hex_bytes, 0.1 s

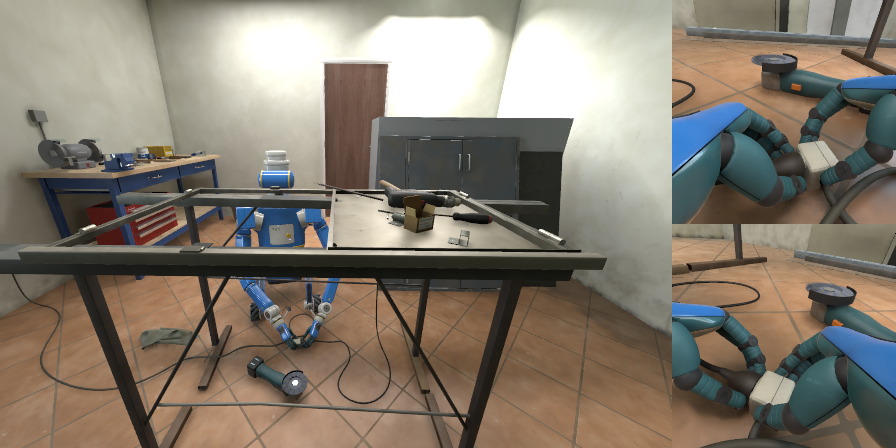R -221 1130 1123, 56 82 12, 22 -1 -98, 36, tips 20 18 125, 21 68 126, 5 68 125. L -182 1135 1135, -68 72 -14, -21 -1 98, 26, tips 15 -26 124, 21 -68 125, 5 -68 127. Base. Camera 1167, 0 34 94, 100 -1 0

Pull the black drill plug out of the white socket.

8087FE7FC7FF856805C828008008008008008008008008007E97FF8048058B9805E15800800800800800800800800800800800800
